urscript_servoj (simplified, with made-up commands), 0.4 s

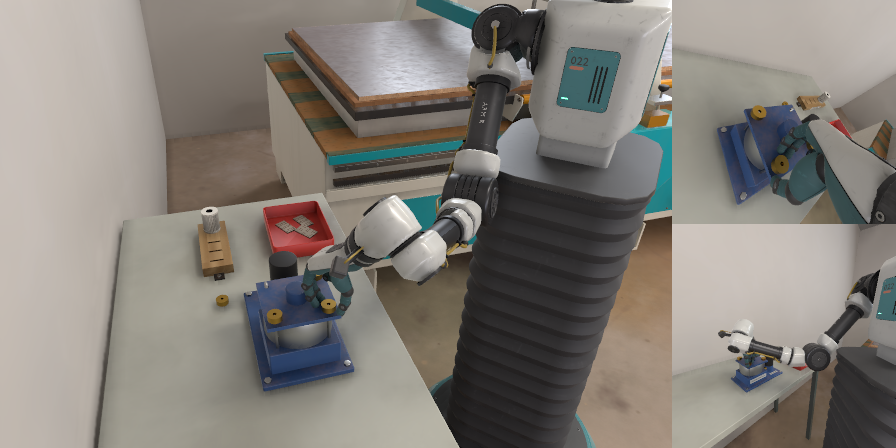R joints 32 -7 73 -45 -106 86, 508 -283 139, 0 0 -100, -9 -100 0, 33, tips 14 23 124, 24 71 125, 6 70 125, -10 41 63, -21 39 58. Torso joints 457. Base. Camera 1114 104 754, -72 -44 -53, -52 86 -1
servoj([0.5593, -0.1215, 1.2782, -0.7796, -1.8568, 1.5025])
rq_move(168)
set_thumb([0.014, 0.023, 0.124])
set_index([0.024, 0.071, 0.125])
set_middle([0.006, 0.070, 0.125])
set_ring([-0.010, 0.041, 0.063])
set_little([-0.021, 0.039, 0.058])
set_torso([0.457])
set_base([0.000, 0.000, 0.0000])

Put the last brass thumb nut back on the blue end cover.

servoj([0.5601, -0.1236, 1.2745, -0.7797, -1.8540, 1.5047])
rq_move(170)
set_ring([-0.010, 0.041, 0.066])
set_little([-0.021, 0.039, 0.059])
